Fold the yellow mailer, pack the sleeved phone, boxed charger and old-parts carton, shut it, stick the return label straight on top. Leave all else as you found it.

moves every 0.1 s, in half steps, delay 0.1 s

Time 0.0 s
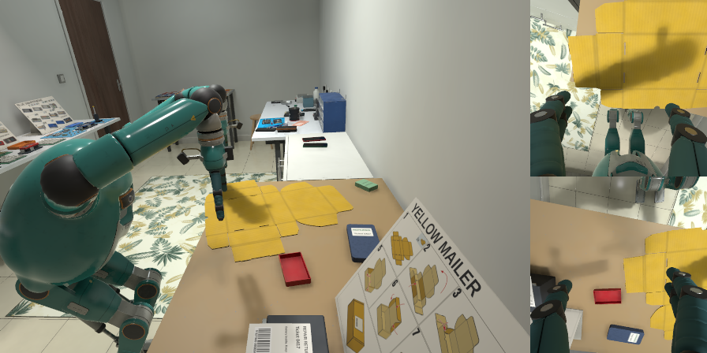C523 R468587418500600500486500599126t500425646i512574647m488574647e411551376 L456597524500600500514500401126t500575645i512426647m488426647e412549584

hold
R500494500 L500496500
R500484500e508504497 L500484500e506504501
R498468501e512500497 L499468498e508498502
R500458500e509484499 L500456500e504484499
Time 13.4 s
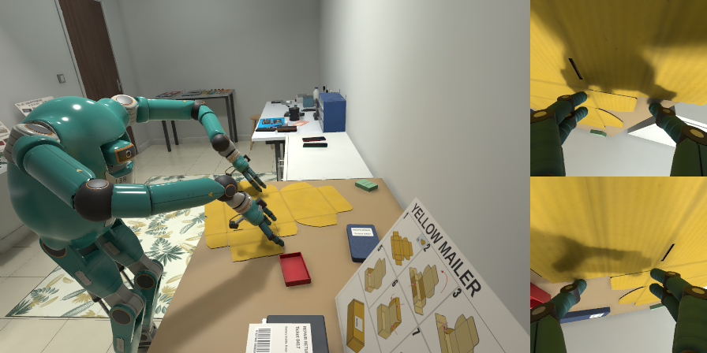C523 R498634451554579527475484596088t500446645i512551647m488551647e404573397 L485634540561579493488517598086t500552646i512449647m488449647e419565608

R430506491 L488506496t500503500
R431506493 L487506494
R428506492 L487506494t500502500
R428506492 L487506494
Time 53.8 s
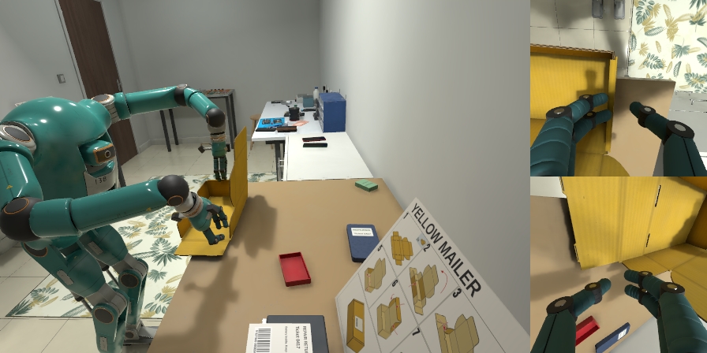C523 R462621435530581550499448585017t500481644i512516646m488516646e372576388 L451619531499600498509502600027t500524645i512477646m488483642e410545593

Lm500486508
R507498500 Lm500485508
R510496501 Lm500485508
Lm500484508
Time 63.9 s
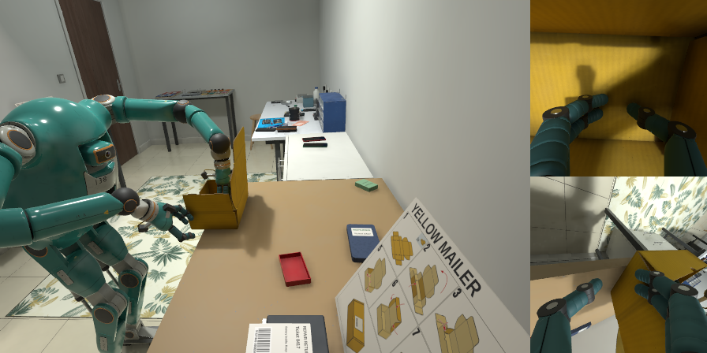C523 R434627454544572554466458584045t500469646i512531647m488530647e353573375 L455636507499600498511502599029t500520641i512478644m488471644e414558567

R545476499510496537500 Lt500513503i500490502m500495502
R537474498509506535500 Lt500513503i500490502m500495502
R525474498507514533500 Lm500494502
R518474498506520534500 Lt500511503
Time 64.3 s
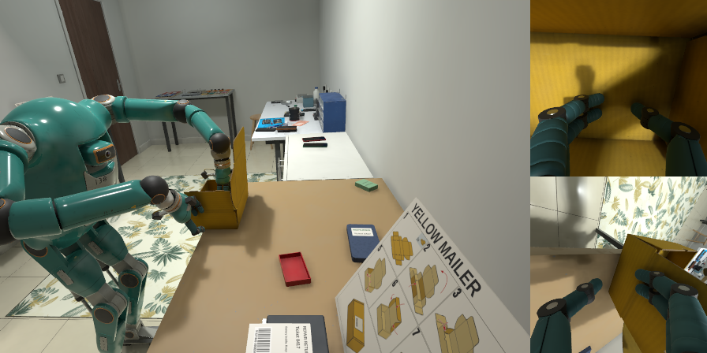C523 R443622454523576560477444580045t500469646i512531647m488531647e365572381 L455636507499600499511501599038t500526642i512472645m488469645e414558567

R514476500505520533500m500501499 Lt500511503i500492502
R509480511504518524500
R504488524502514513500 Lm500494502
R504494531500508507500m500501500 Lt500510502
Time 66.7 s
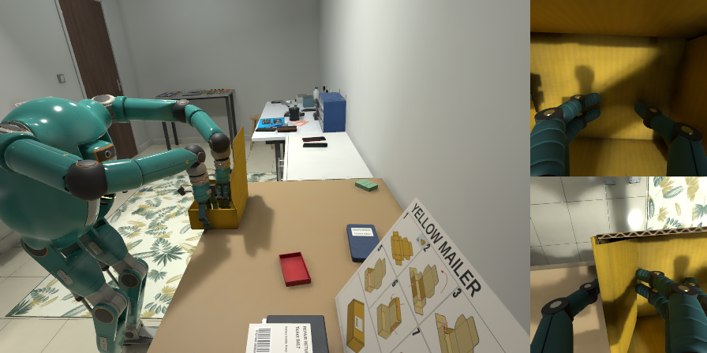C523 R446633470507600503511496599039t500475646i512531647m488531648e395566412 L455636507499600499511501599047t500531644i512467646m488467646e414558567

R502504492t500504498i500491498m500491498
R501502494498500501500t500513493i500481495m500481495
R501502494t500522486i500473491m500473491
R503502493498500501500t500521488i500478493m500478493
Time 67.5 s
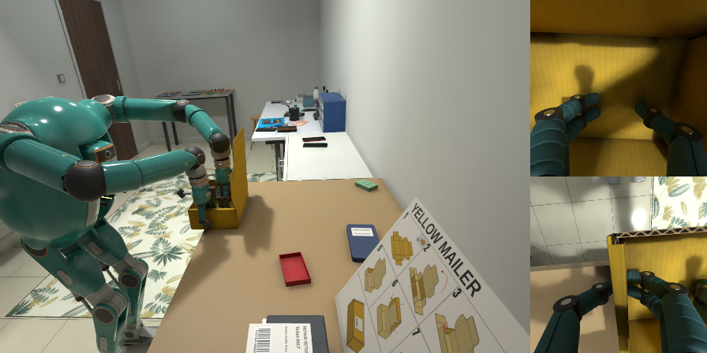C523 R446634467506600500511499599004t500493641i512514644m488515644e394566411 L455636507499600499511501599047t500531644i512467646m488467645e414558567

Rm500484495
Ri500485495m500484494
Rt500519490i500484494m500483493
Rm500482493
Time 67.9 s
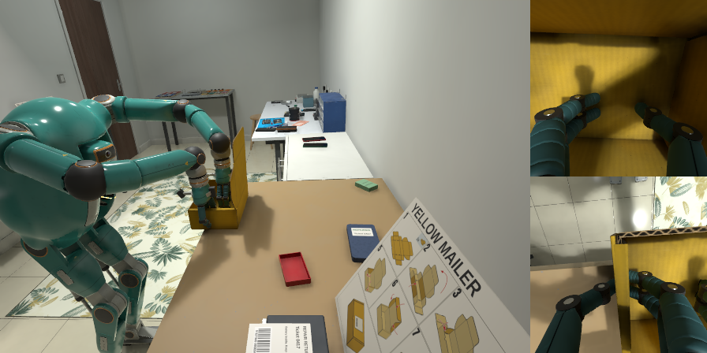C523 R446634467506600499511500599004t500494642i512514645m488515645e395566411 L455636507499600499511501599047t500531644i512467646m488467646e414558567

Rt500520489i500483493
hold
Rt500521488i500482493m500480492
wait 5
R502498499
hold
hold
L497482507t500509501i500494501m500494501e500482507
L495438508t500514502i500489502m500489502e502456513
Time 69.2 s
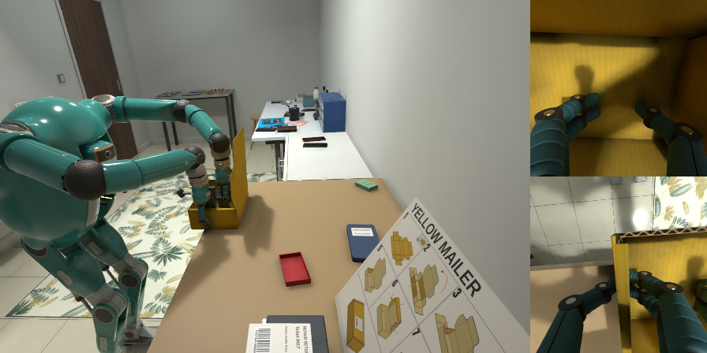C523 R446634467506600499511500599003t500494643i512514645m488515646e395566411 L455636508499600500511500599049t500533644i512466646m488466646e414558567

L499400503t500515501i500486501m500485501e499440517
L495398508499500498500t500514500i500487500m500486500e496442524
L487408528498498494500i500491499e494442549
R501504497 L481416548500498488500
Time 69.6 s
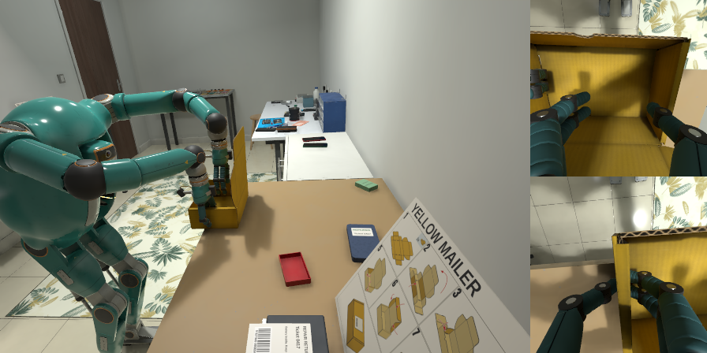C523 R446633467506600499511500599003t500494643i512514645m488515646e395565411 L454616510500600500511500599082t500550646i512451647m488451647e414547571

R508504476 L476426561500500486500
R519500452e491488482 L473426565499500484500
R524502439 L473430568499498484500
R526502440500498500500t500520488i500481492m500480491 L474430567499498484500
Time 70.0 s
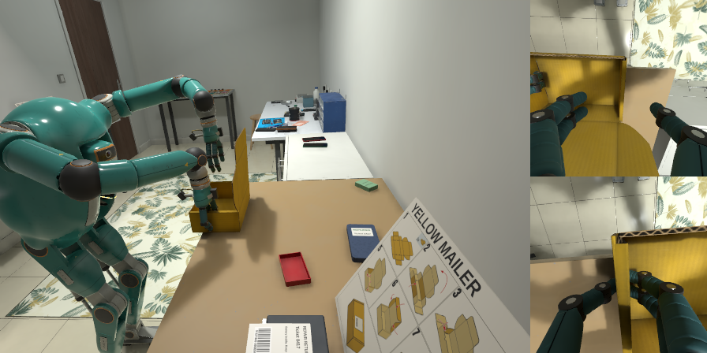C523 R449633460506600499511500599003t500494643i512514645m488515646e393564409 L449599523512599499510500600088t500553645i512448646m488448647e410535588

R524506441 L474434567499498484500
R527502442 L474430567499500484500
R526500440 L473430568499500484500
R522502445t500516491i500486494m500484493 L473430568499498484500e438464566
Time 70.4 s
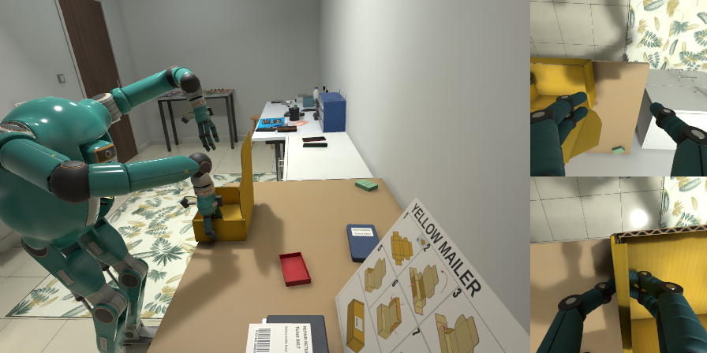C523 R454633447506600499510500599003t500494643i512514645m488514646e391563405 L444583538525597498509500600088t500553645i512448646m488448647e400526606

R513502465t500505497i500495498m500494498 L474430567500498486500
Rt500499500i500501500m500501500 L474432567500498486500
Rt500498500i500502500m500502500 L474432567499498484500
Rt500498500i500503500m500503500 L474430567499500484500
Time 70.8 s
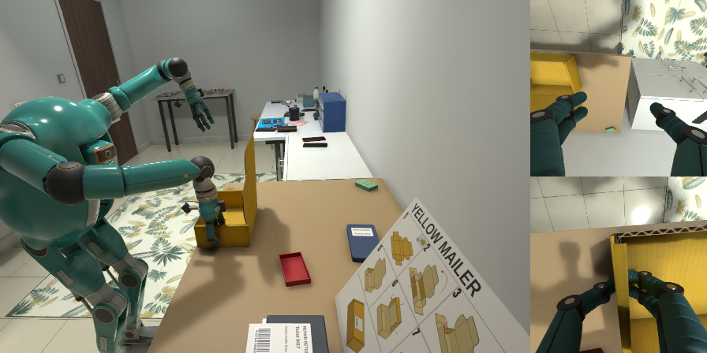C523 R457633440506600499510500599006t500492643i512515646m488516646e390563403 L439567553537593497508500600088t500553645i512448646m488448647e386520620

Rt500497500i500504500m500504500 L473430568499500484500
R503498501t500487501i500508500m500508500 L474436562497498485500
R513476501499498506500t500487502i500507501m500506501 L484460537499498491500
R523452502499496510500i500503501m500503501 L496488512
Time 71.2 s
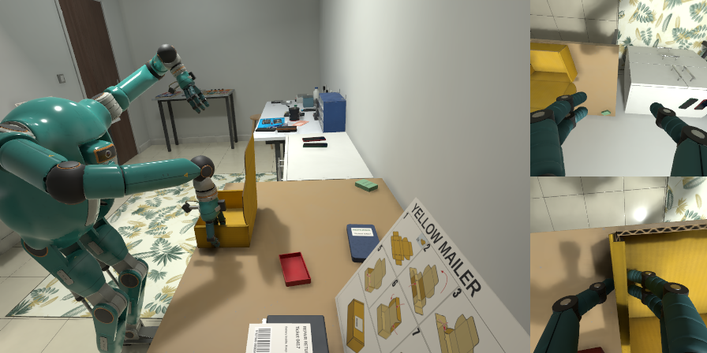C523 R457633441505600499510501600020t500484644i512521646m488521646e390563403 L433552567548587496507501600088t500553645i512448646m488448647e369518631

R522440500501498509500t500495501
R511440498
R502444484
R498454475t500499500
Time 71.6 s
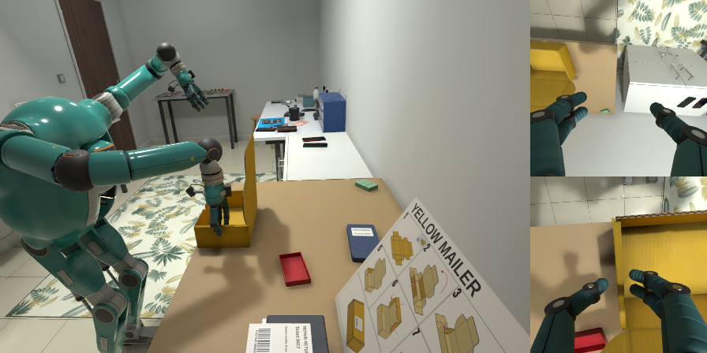C523 R461620440501600499509500600029t500477645i512523647m488523647e394558408 L434552567548587496507500600088t500553645i512448646m488448647e368518632

R498484482
R499512496i500501500
R500528500e501506502
R500526500
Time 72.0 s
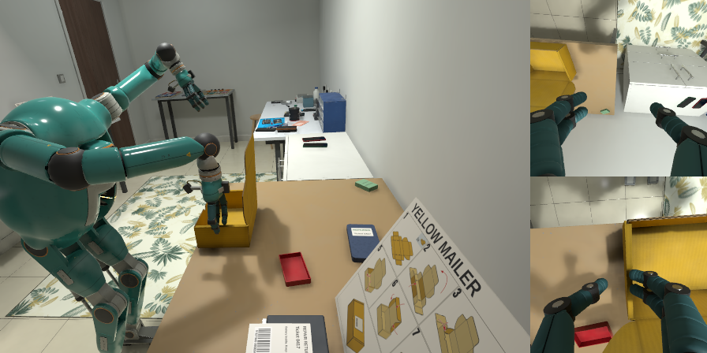C523 R460617437501600499509501600029t500476645i512522647m488523647e393556406 L433552567548588496507500600088t500553645i512448646m488448647e368518632

R499528498
R501530497
R502516499
hold
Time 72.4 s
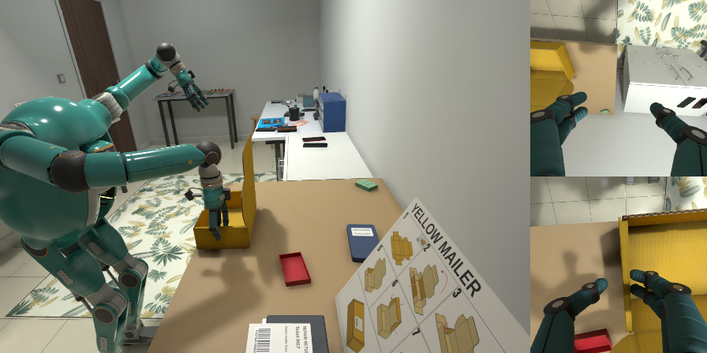C523 R460623437501600499509501600030t500476645i512523647m488523647e393558406 L434552567548588496507500600088t500553645i512448646m488448647e368518632

hold
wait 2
R498500501
hold
hold
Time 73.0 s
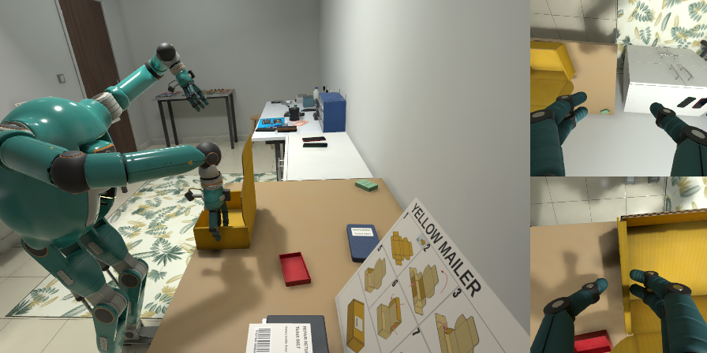C523 R460623437501600499509501600030t500476645i512523647m488523647e393558406 L433552567548588496507500600088t500553645i512448646m488448647e368518632

hold
R499474498501498502500
R497450495501496502500
R496468491
R496502483 L500500500
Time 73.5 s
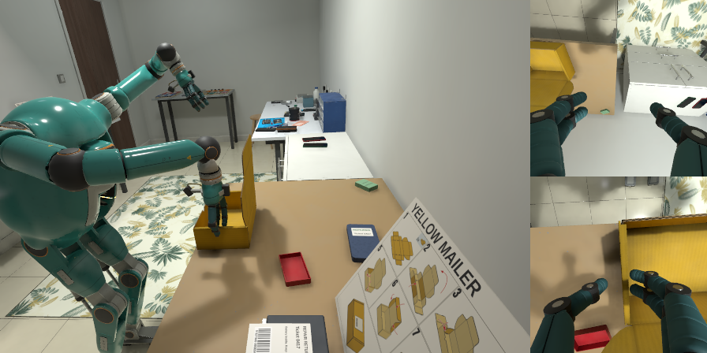C523 R460617437500600500507500600030t500476645i512523647m488523647e392555405 L434552567548588496507500600088t500553645i512448646m488448647e368518632

R500520488
R501524494
R499532498
R498538497
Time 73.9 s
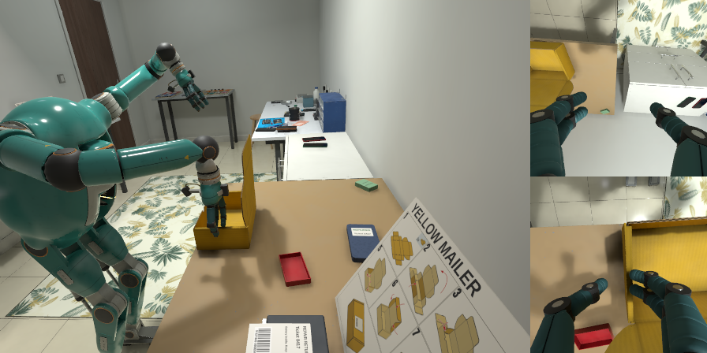C523 R460618435501600501507499600029t500476645i512523646m488522646e392556404 L433552567548587496507500600088t500553645i512448646m488448647e368518632

R498536494m500502502
Rm500505503
R501514497m500503502
Rm500501500
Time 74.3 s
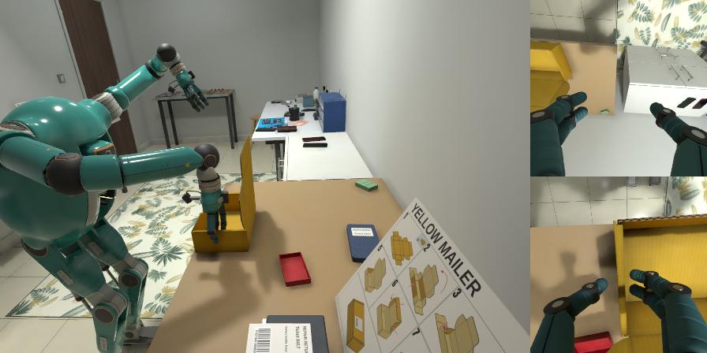C523 R459624434500600500507500600030t500476645i512523647m488523647e391559404 L434553567548588497507500600088t500553645i512448646m488448647e368519632

R498498501m500499500
hold
R500482500m500499500
R497448499
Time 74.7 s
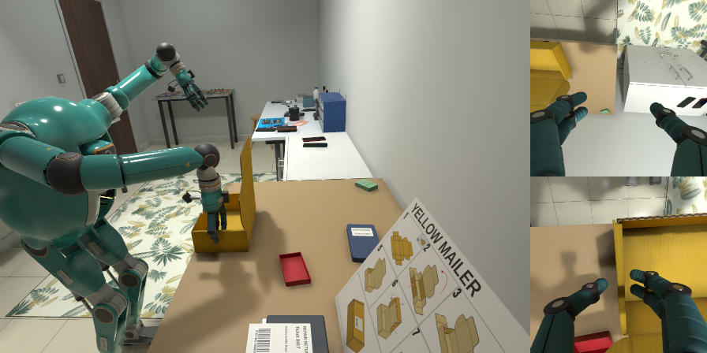C523 R459623435500600500507500600030t500476645i512523647m488523647e392558404 L433552567548587496507500600088t500553645i512448646m488448647e368518632

R495440492
R495472477
R498502475
R500512486e498498497
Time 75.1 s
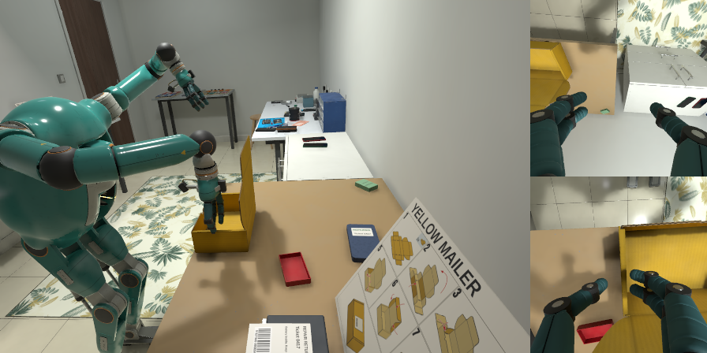C523 R459614433500600500507500600030t500476645i512523647m488523647e390554402 L433552567548587496507500600088t500553645i512448646m488448647e368518632

R501508494
hold
hold
R500502500
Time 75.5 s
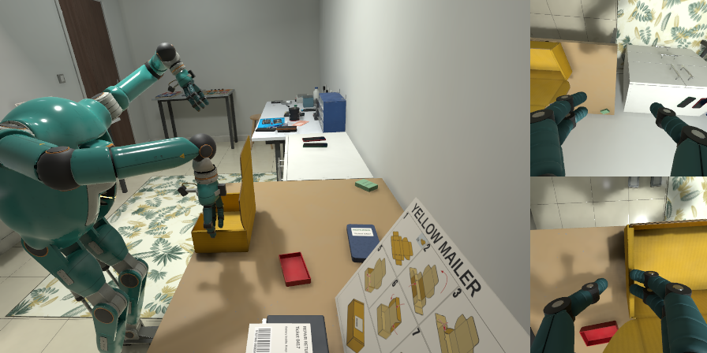C523 R458615430500600500507500600030t500476645i512523647m488523647e390554402 L433552567548588496507500600088t500553645i512448646m488448647e368518632

hold
R500506500
R502512499
R502518499
R502522499
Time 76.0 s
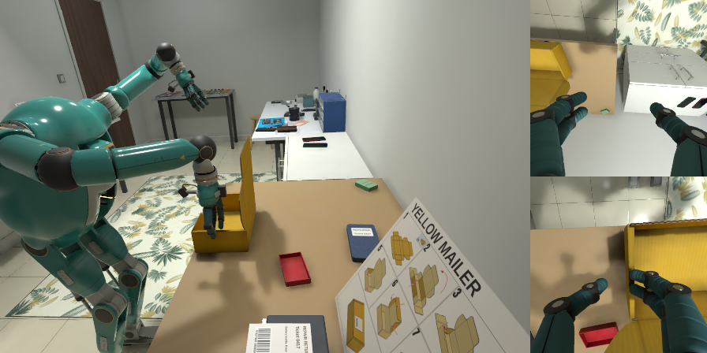C523 R459617430500600500507500600030t500476645i512523647m488523647e390555402 L433552567548588496507500600088t500553645i512448646m488448647e368518632

R501530497
R499540496
R499544496m500503502
Ri500503503
